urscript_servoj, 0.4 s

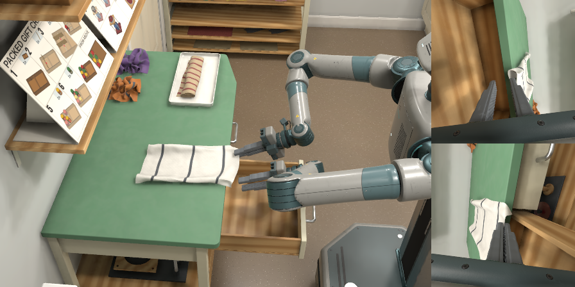R joints 72 35 -104 126 -1 -89 11, 655 -123 811, 90 2 -43, -43 -1 -90, 2. L joints 84 8 -128 119 5 -105 39, 627 16 792, 95 1 -32, 32 0 95, 30. Torso joints 606. Base. Camera 587 1282 2195, 8 -72 -69, -100 -9 -2
servoj([1.2557, 0.6022, -1.8145, 2.1908, -0.0135, -1.5619, 0.1907]) # right
rq_move(251) # right
servoj([1.4678, 0.1469, -2.2359, 2.0707, 0.0870, -1.8253, 0.6808]) # left
rq_move(196) # left
set_torso([0.606])
set_base([0.000, 0.000, 0.0000])

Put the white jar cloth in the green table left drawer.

servoj([1.2491, 0.6047, -1.8185, 2.2356, -0.0234, -1.6073, 0.1926]) # right
rq_move(255) # right
servoj([1.4578, 0.1347, -2.2467, 2.1480, 0.0871, -1.9199, 0.7006]) # left
set_torso([0.605])
